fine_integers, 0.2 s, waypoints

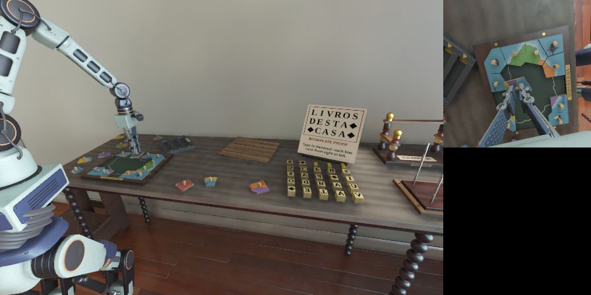R 395 -241 86, 1 -1 -100, -96 27 -1, 11. Base. Camera -556 -602 488, 91 -5 -42, -9 -99 -7
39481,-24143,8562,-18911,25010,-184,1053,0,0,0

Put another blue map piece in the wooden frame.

39781,-18037,8562,-16459,26760,-81,653,-5,22,0
